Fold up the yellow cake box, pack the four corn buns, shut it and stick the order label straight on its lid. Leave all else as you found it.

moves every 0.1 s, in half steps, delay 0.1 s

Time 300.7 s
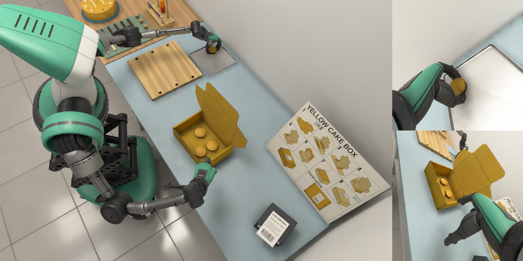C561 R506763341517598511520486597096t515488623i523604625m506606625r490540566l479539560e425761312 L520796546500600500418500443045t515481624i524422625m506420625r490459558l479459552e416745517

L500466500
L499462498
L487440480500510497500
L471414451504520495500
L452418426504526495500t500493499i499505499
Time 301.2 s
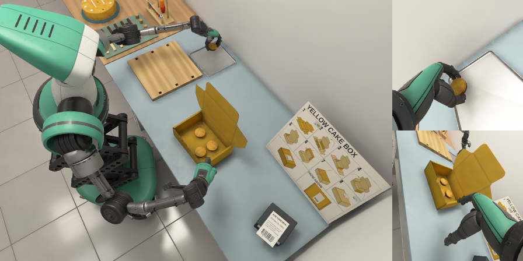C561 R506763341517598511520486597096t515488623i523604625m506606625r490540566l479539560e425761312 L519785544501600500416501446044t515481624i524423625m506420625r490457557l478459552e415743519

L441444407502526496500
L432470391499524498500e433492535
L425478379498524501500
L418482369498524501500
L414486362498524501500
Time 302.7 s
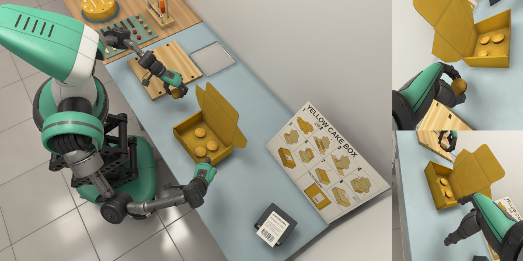C561 R506763341517598511520486597096t515488623i523604625m506606625r490540566l479539560e425761312 L472769445505600499404505526043t515480624i523424625m506421625r490457557l478459552e402751521

L542500359504546499500i500504500m500503499
L556502354506540498500
L557506363508536497500
L553514381506534498500
L548544414506532501500
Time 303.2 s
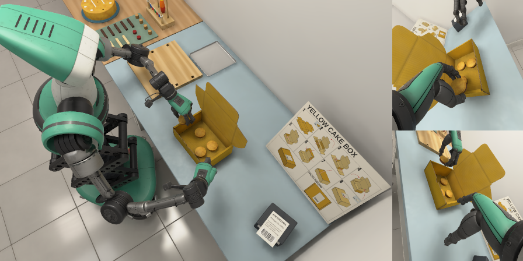C561 R506763341517598511520486597096t515488623i523604625m506606625r490540566l479539560e425761312 L484770411506600503419503559042t515480624i524424625m506421625r490457557l478459552e426756497

L544580445504528502500
L531602475501518502500e494514485
L514602492500508500500
L504584502
L500562503
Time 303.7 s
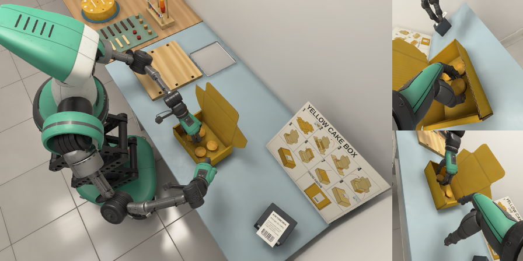C561 R506763341517598511520486597096t515488623i523604625m506606625r490540566l479539560e425761312 L491790401505600505430499572042t515480624i524424625m506422625r490457557l478459552e430757486

L500534503
hold
hold
hold
Lt502493499m500502500
hold
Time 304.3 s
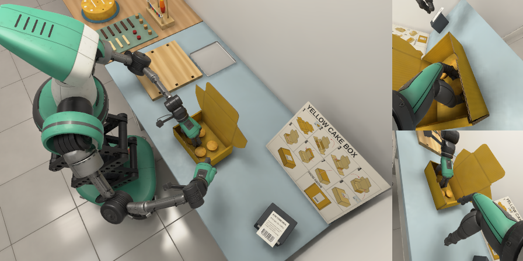C561 R506763341517598511520486597096t515488623i523604625m506606625r490540566l479539560e425761312 L491796401505600505430500571042t515480624i524424625m506422625r490457557l478459552e427760487

hold
hold
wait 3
Lt500494500
hold
hold
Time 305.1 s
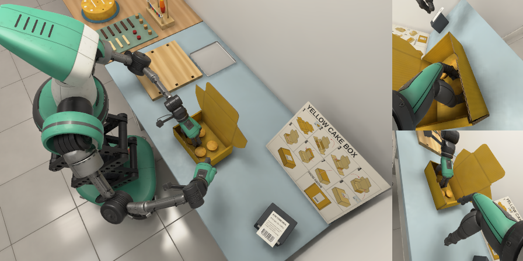C561 R506763341517598511520486597096t515488623i523604625m506606625r490540566l479539560e425761312 L491796401505600505430500571042t516480624i524424625m506421625r490457557l478459552e427760487

hold
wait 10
Lt499494499
hold
hold
hold
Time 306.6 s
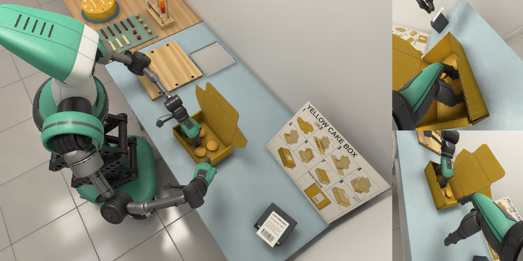C561 R506763341517598511520486597096t515488623i523604625m506606625r490540566l479539560e425761312 L491796401505600505430500571042t515480625i524424625m506421625r490457557l478459552e427760487

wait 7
Lt502494499
hold
hold
hold
hold
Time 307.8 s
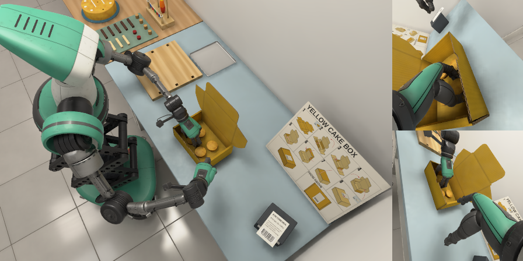C561 R506763341517598511520486597096t515488623i523604625m506606625r490540566l479539560e425761312 L491796401505600505430500571042t516480624i524424625m506421625r490457557l478459552e427760487

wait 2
L500496500t500495499
L500492500t500498500i500501500m500501500
L499488498t500501500i500499500m500499500
L499488498t500501500
L500490500t500502500i500498500m500498500
L500482500t500502500i500498500m500497500
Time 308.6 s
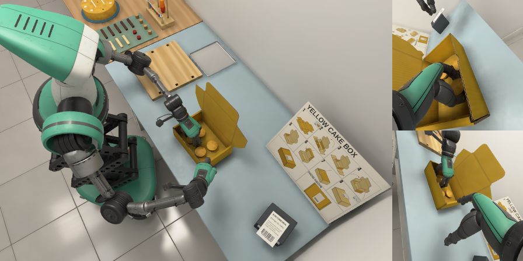C561 R506763341517598511520486597096t515488623i523604625m506606625r490540566l479539560e425761312 L491794401505600505430500571045t515481625i524423626m507420625r490457557l478459552e428759487

L500444500500498500500t500505500i500495500m500495500
L498402501499494498500t500510500i500492500m500493500r500502503l500501502
L490376507496478498500i500494500m500495500r500502504l501503503
L480376517493462498500t500505500m500499500r501503504l500501505
L475380531489456496500r500501506e514478509
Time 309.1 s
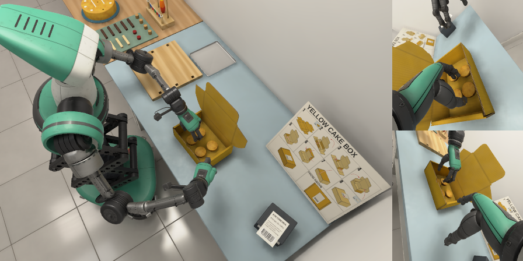C561 R506763341517598511520486597096t515488623i523604625m506606625r490540566l479539560e425761312 L491778401506600504426502567061t515490625i524415626m507413625r490459560l478460554e431755487

L476386545488458494500l500499503
L478392561487458492500
L477402567488462491500l501500501
L483436548492474493500l501500501
L493474520
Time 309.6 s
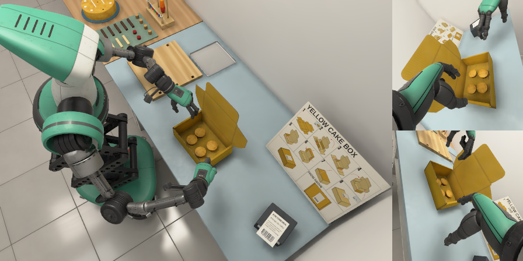C561 R506763341517598511520486597096t515488623i523604625m506606625r490540566l479539560e425761312 L485750413512599496408513536062t515492625i524415626m507414625r490460565l478460558e433751491

Lr500500501
Ll500501501
L500500500
hold
hold
hold
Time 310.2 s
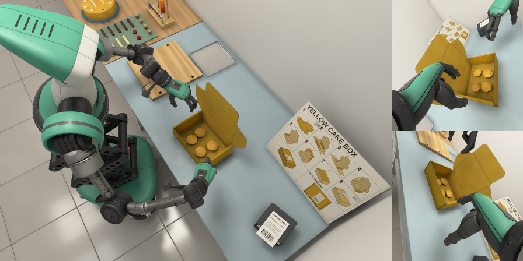C561 R506763341517598511520486597096t515488623i523604625m506606625r490540566l479539560e425761312 L484747415513599496406514531062t515492625i524415626m507414625r490460566l479461560e433750492

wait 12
B500499500
B499495503
B498489506
B496483510
B495478512
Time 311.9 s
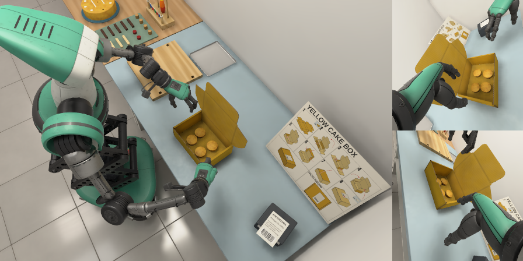C561 R506763340516598511519486597096t515488623i523604625m506606625r490540566l479539560e426761311 L484747414513599496406514530062t515492625i524415626m507414625r490460566l479461560e432750490

B494472516
B493466519
B492461523
B491457525
B490453527
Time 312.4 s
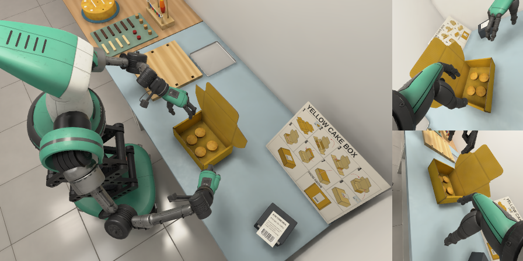C561 R510763332516598512513486598096t515488623i523604625m506606625r490540566l479539560e431761299 L483747405514599497404514524062t515492625i524415626m507414625r490460566l479461560e426750479

B489450528
B489447530
B489444532
B489442533
B489441534
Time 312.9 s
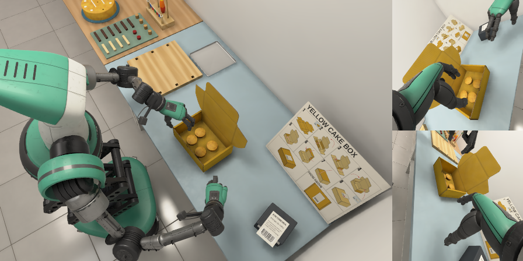C561 R516763320515598513502486599096t515488623i523604625m506606625r490540566l479539560e441761279 L482747389514599498402514514062t515492625i524415626m507414625r490460566l479461560e418750458

B489441534
B488441534
B488442533
B489444532
B490446530
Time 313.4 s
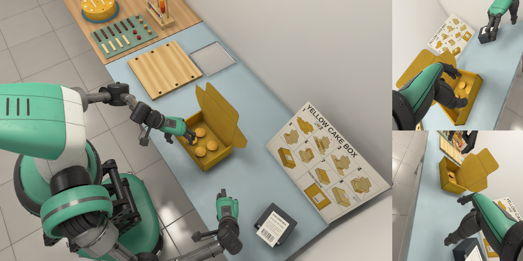C561 R525763308513598515491486599096t515488623i523604625m506606625r490540566l479539560e455761259 L483747372514599500401514503062t515492625i524415626m507414625r490460566l479461560e412750433

B490449529
B490452528
B491456525
B491460522
B492465520
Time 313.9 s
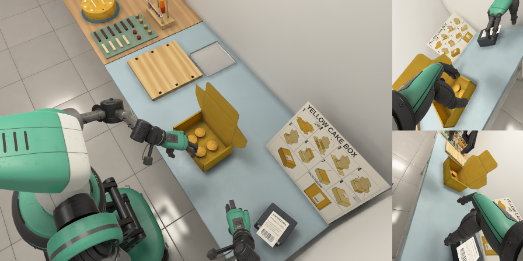C561 R534763298511598516482486597096t515488623i523604625m506606625r490540566l479539560e469761242 L485747358514599501401514493062t515492625i524415626m507414625r490460566l479461560e409750412

B494470517
B495476514
B496482511
B497488507
B499493503
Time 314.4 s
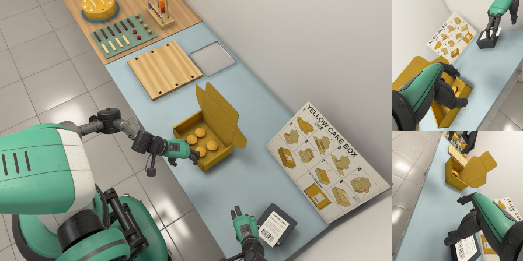C561 R538763294510598517476486596096t515488623i523604625m506606625r490540566l479539560e478761233 L487747351514599502402514488062t515492625i524415626m507414625r490460566l479461560e408750399

hold
hold
hold
hold
hold
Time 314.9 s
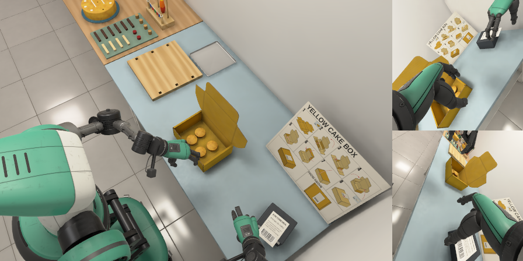C561 R539763293510598517476486596096t515488623i523604625m506606625r490540566l479539560e479761232 L487747351514599502402514488062t515492625i524415626m507414625r490460566l479461560e408750398

hold
hold
hold
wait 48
R484498549497496502500t500510501i500495500m500494500 L494462559500492497500
R467498599495492504500t500516501i500489500m500489500 L491424619500484497500
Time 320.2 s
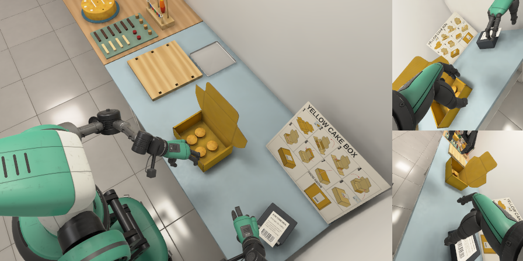C561 R539763294510598517476486596096t515488623i523604625m506606625r490540566l479539560e479761232 L487746351514599502402514488062t515492625i524415626m507414625r490460566l479461560e408750398

R458498628492488503500t500515501i501490500m500488500 L492406653501480494500
R458500624492488503500t500513500i501494499m500488500 L500414644501480494500
R460502617494488505500t500513500i500493499m500488500 L513424628502480496500
R462504610495488504500t500513500i500489500m500488500 L524432609502480496500
R464504606495490504500t500506500i500489500m500488500 L540448590502480496500
